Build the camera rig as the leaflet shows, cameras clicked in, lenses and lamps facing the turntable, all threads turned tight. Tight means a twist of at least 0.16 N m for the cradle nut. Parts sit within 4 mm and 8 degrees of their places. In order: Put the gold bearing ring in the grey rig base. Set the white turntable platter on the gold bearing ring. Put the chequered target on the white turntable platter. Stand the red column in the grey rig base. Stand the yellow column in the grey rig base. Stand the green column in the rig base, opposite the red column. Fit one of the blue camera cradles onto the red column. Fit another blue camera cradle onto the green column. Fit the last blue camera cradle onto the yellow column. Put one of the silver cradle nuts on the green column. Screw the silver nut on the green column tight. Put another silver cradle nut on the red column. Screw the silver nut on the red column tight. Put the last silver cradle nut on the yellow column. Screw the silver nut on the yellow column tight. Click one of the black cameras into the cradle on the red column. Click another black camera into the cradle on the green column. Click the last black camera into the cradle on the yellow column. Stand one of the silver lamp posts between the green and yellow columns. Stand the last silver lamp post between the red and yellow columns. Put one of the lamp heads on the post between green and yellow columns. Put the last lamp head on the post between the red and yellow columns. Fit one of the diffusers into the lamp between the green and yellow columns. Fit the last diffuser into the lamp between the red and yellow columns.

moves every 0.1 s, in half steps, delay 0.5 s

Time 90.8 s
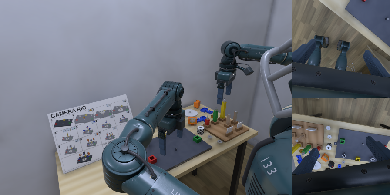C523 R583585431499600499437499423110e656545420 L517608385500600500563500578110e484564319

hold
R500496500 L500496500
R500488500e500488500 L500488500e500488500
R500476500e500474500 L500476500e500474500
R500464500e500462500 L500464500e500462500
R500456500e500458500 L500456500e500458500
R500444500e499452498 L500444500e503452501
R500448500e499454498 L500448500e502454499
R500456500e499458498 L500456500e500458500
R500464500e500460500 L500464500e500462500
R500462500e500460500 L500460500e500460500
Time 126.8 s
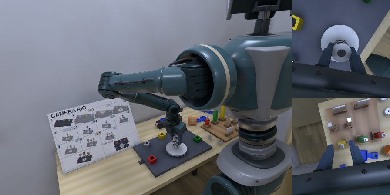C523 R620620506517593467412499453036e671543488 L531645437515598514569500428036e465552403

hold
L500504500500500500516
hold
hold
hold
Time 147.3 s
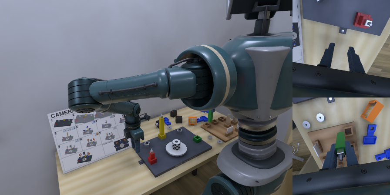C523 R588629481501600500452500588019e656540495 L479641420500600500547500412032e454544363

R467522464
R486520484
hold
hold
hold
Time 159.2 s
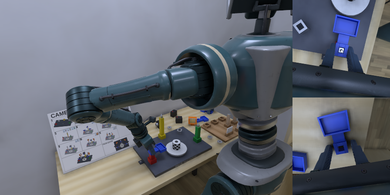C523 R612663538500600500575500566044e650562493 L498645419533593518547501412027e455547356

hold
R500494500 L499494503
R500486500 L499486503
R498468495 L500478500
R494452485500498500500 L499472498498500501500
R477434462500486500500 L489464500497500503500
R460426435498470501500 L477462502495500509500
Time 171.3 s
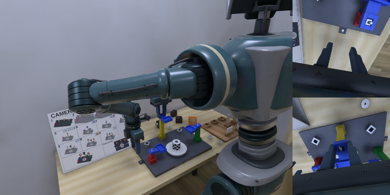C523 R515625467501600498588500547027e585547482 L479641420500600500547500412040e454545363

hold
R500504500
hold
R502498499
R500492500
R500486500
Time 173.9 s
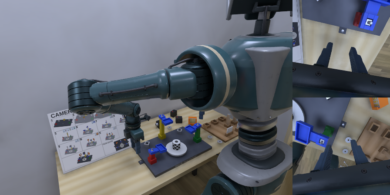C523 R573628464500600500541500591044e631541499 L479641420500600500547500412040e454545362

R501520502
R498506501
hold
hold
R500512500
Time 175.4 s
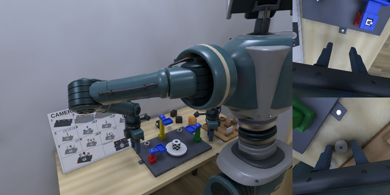C523 R585663463501600500517500599044e637564494 L479641420500600500547500412040e454545363

R500500500500500500461
hold
hold
hold
R500496500
R500490500
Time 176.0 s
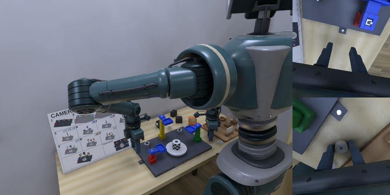C523 R585663463501600500517500599030e637565494 L479641420500600500547500412040e454545363

R500476500
R500462500
R496442500500492500500e503462512
R495422498500480500500e500446515
R492418497500458500500
R491430495500430500500
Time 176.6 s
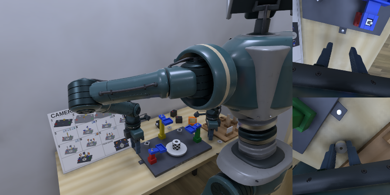C523 R585662463501600500517500599025e638563494 L479641420500600500547500412040e454545363

R489444494499412498500
R487454495497406499500e470446507
R484458494497406499500e468444506
R482460493497406499500e462448504
R478462490499404498500e458454499
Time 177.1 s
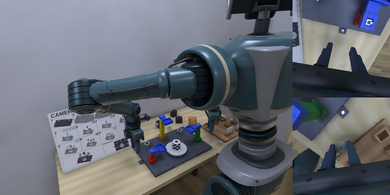C523 R584646463500600500502500600025e639553497 L479641420500600500547500412040e454545363

R475466489500404500500e457454497
R471470489500404500500e456460495
R469474490499404498500
R464478488499404498500
R459480486499404498500
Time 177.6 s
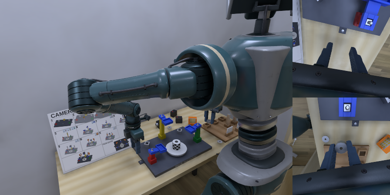C523 R580633461501600499428502569025e631539499 L479641420500600500547500412040e454545363

R458486484499412498500
R458496484500420500500
R466506487500438500500
R479516492500464500500
R491516495500484500500
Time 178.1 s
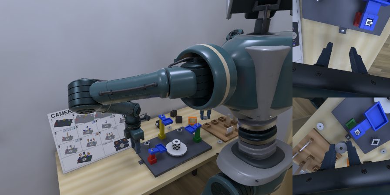C523 R571625457503600500402503480025e616528496 L479641420500600500547500412040e454545363

hold
R500502500
hold
hold
R498506501
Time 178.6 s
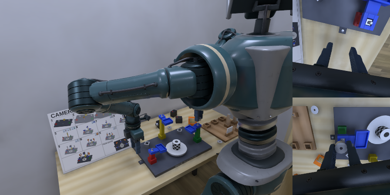C523 R562625454503600501426503433025e608528494 L479641420500600500547500412040e454545363

R498512501502498499500e487502495
R499516503
R501514502
R500514500
R500514500
R500510500
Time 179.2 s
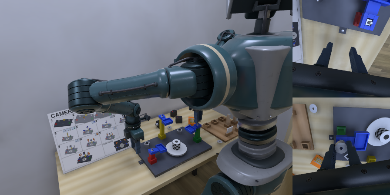C523 R562627454503600501427503432025e607529494 L479641420500600500547500412040e454545363

hold
hold
R500504500501550502500
R500504500503600503500
R500504500504624505500e517524508
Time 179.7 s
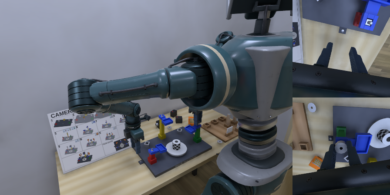C523 R562631454503600502428504431025e605531493 L479641420500600500547500412040e454545363

R500504500504626505500
R500504500502626505500
R498504501502626505500e518528505
R498504501502626505500
R497504499504624505500
R497504499504626505500e514530502
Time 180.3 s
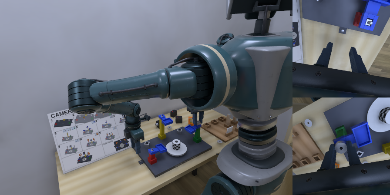C523 R562631454503600503400503491025e608536495 L479641420500600500547500412040e454545363

R498504501502626505500
R496504502502626505500e519528503
R498504501504624505500
R498504501504624505500
R498504501504626505500e514532498
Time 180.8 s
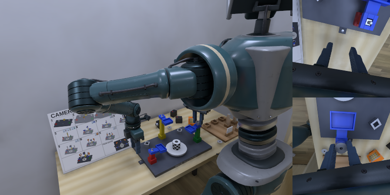C523 R562631454504600502439500579025e611541496 L479641420500600500547500412040e454545363

R496504502504626505500
R496504502504626505500
R498504501502626505500e515532495
R498504501502626505500
R496504500502626505500
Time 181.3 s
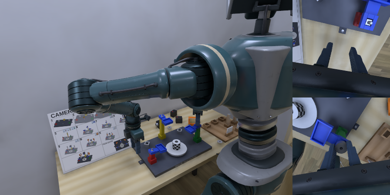C523 R562631454504600502544497590025e615549496 L479641420500600500547500412040e454545363

R496504500502618505500
R496504500502576505500
R496504500502530504500
hold
hold
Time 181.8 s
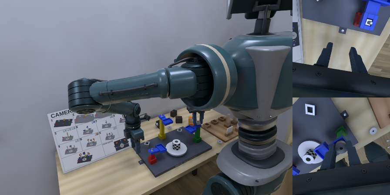C523 R562631454504600502599496488025e620558495 L479641420500600500547500412040e454545363

R498502501498452501510e496482506
R498502501496402500500
R500502500496378500500
R502498499497378499500e490464507
R502498499497378497500
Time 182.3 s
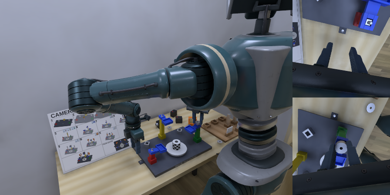C523 R562631454504600503584498446025e621562494 L479641420500600500547500412040e454545363

R500498500497378497500
R500500500497378497500
R503498501497378497500e486466502
R502498499497378497500
R500500500497376497500
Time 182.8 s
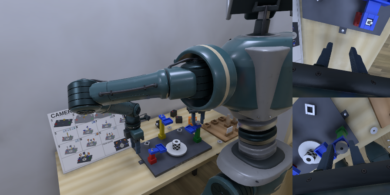C523 R562631454503600502598497520035e619555496 L479641420500600500547500412040e454545363

R500500500497376497500
R501500502497378497500e481466497
R502500499497378497500
R500500500497378497500
R502500499497378497500
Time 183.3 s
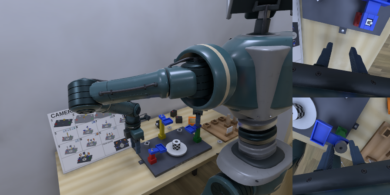C523 R562631454503600502526497597035e615547496 L479641420500600500547500412040e454545363

R500500500497376497500
R500500500498378496500
R500500500497378497500
R500500500497378497500
R500500500497376497500e481472491
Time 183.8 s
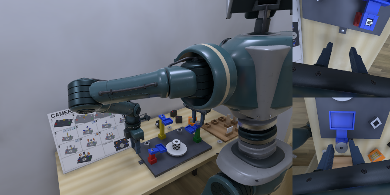C523 R562631454503600502425501566035e611539496 L479641420500600500547500412040e454544363

R501500502497376497500
R500500500496378495500
R502500499496378495500
R500500500497378497500
R500500500497378497500
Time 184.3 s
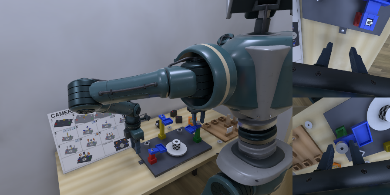C523 R562631454503600502407503463035e607534495 L479641420500600500547500412040e454544363

R500500500497386497500
R500500500499426498500e488484492
R500500500500472500500
R500500500
R501500502500500500500
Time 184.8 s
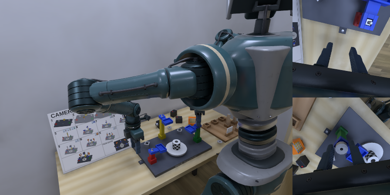C523 R562631454503600502492502400035e603528492 L479641420500600500547500412040e454545363

hold
R500500500
R500500500500508500487
R500500500501548502500
R500500500503594503500
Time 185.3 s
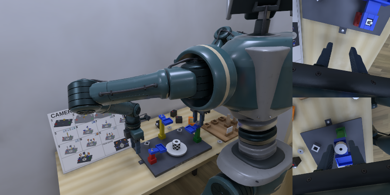C523 R562631454503600502545501411035e601525491 L479641420500600500547500412040e454545363

R499500498503618503500e510516507
R500500500503622503500
R498500501503622503500
R498500501503622503495
R498500501504620505500e511516506
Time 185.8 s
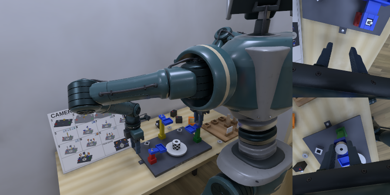C523 R563631454503600502514502401026e603527492 L479641420500600500547500412040e454545363

R498500501506622504500
R500500500505624502500
R501500502503622503500
R501500502504622505500e518522507
R500500500503622503500
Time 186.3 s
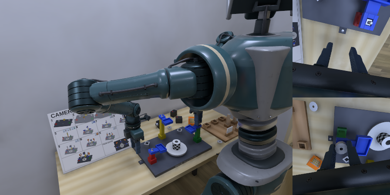C523 R562631454503600501425503434025e606531494 L479641420500600500547500412040e454545363

R498500501505622502500
R498500501505622502500e510524502
R498500501504622505500
R500500500504622505500
R498500501504622505500e513526501
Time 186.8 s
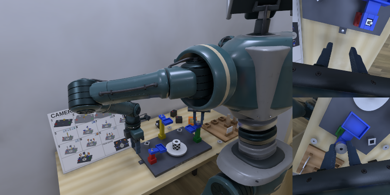C523 R563631454503600502407502537025e610537495 L479641420500600500547500412040e454545363

R498500501503622503500
R498500501503622503500
R500500500504622505500e512528497
R500500500506620504500
R498500501503620503500
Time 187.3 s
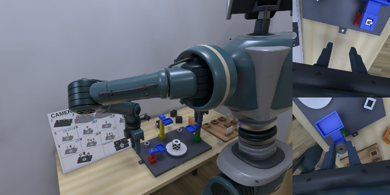C523 R563631454503600502492499600025e614545496 L479641420500600500547500412040e454545363

R498500501503622503500e514532496
R498500501504622505500
R498500501504622505500e513528494
R498500501504614505500
R498500501502574504500
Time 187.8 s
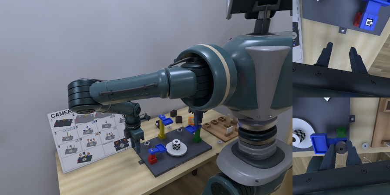C523 R563631454503600502585496553025e617552496 L479641420500600500547500412040e454545363

hold
hold
hold
R497500499500454500510
R497500499499408498500
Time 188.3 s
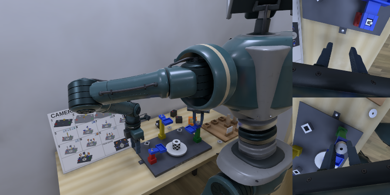C523 R563631454504600502588498453025e621560495 L479641420500600500547500412040e454545363

R500500500497386499500e486462508
R503500501497386497500
R502498499497384497500
R501498497497386497500
R502500499497386497500
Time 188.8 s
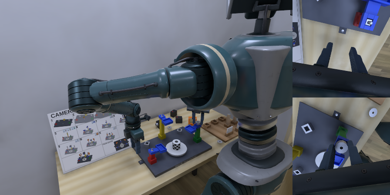C523 R562631454503600502597497478035e620559495 L479641420500600500547500412040e454545363

R501500502498384496500
R500500500498386496500e484466503
R500500500497386497500
R500500500497386497500
R502500499497386497500
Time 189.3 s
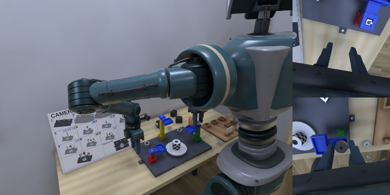C523 R562631454503600502576497565035e617552496 L479641420500600500547500412040e454545363

R502500499497386497500
R500500500497386497500e481470496
R500500500497386497500
R500500500497386497500
R500500500497386497500
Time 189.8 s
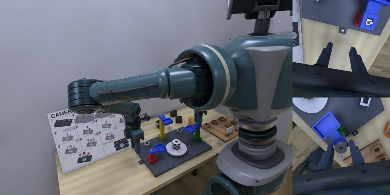C523 R562631454503600502483498598035e614545496 L479641420500600500547500412040e454545363

R501500502498386496500
R500500500497386497500
R502500499497384497500
R500500500497386497500e481474491
R501500502497384497500
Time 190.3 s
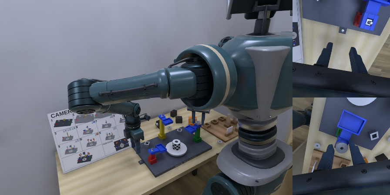C523 R562631454503600502407502536035e610538495 L479641420500600500547500412040e454545363

R500500500497384497500
R502500499497394497500
R500500500499432498500
hold
R500500500500496500500
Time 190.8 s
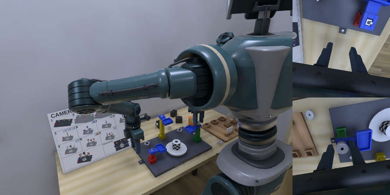C523 R562631454503600502429503430035e605531494 L479641420500600500547500412040e454545363

hold
hold
R500500500501550502487
R500500500503600501500e509514505
R500500500503622503500
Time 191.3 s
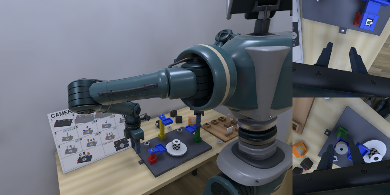C523 R562631454503600502472503404035e604529493 L479641420500600500547500412040e454545363

R498500501503622503494
R500500500503624503500
R500500500503624503500e513524505
R498500501504626505500
R498500501504626505500
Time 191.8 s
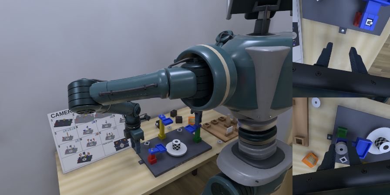C523 R563631454503600502433504426026e605530493 L479641420500600500547500412040e454545363

R498500501504624505500e512522503
R498500501504624505500
R498500501504624505500
R498500501503624503500e514526502
R498500501503624503500
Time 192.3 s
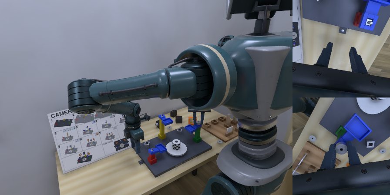C523 R563631454503600502404503528025e609537495 L479641420500600500547500412040e454545363

R498500501506624504500
R498500501506624504500
R500500500504624505500e515526500
R500500500503624503500
R500500500503626503500
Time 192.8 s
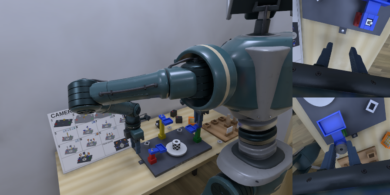C523 R563631454503600501483499599025e613543496 L479641420500600500547500412040e454545363

R498500501503624503500e514530496
R498500501504624505500
R498500501504624505500
R498500501502616505500e513528494
R497500499502574504500
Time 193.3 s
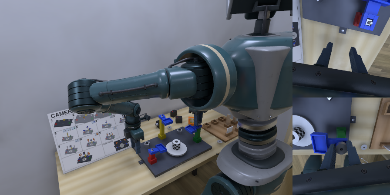C523 R563631454503600502588496548025e618553496 L479641420500600500547500412040e454545363

R497500499501528502500
hold
hold
R497500499500454500510
R497498499497408499500
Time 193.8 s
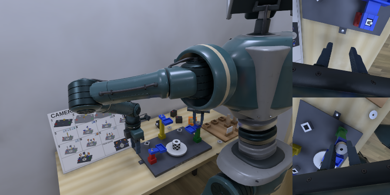C523 R563631454504600502589498454025e621560495 L479641420500600500547500412040e454545363

R500500500497386497500
R502500499497384497500e487466506
R500500500497384497500
R500498500497386497500
R500500500497386497500
